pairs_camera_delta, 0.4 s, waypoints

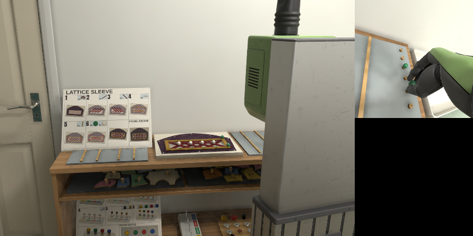R 526 62 1550, 3 95 31, 44 -29 85, 9, tips 15 34 125, 24 57 126, 6 59 125, -10 41 61. Base. Camera 548, 0 -96 -27

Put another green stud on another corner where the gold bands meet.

position x=-20 y=-10 z=+27 rotation rx=-0.2 ry=-4.0 rz=-0.8 grip=-9 thumb thumb_x=+2 thumb_y=+5 thumb_z=-1 index index_x=-1 index_y=-4 index_z=-1 middle middle_x=+0 middle_y=-1 middle_z=+0 ring ring_x=+0 ring_y=+0 ring_z=-1 | base forward=+0 left=+0 turn_left=+0.0
